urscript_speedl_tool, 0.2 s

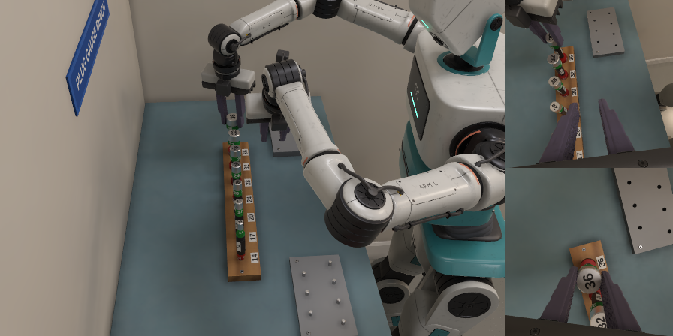R -57 858 1216, 5 99 13, 94 0 -34, 35. L 44 740 992, -3 86 50, 100 -1 7, 31. Base. Camera 991, 0 65 76, 100 0 0

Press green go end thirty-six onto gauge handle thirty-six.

speedl(in_tool([-0.008, -0.001, 0.047, 0.00, 0.00, 0.00]), a=5) # right
rq_move(208) # right
speedl(in_tool([0.000, 0.000, 0.000, 0.00, 0.00, 0.00]), a=5) # left
rq_move(193) # left
set_base([0.000, 0.000, 0.00])
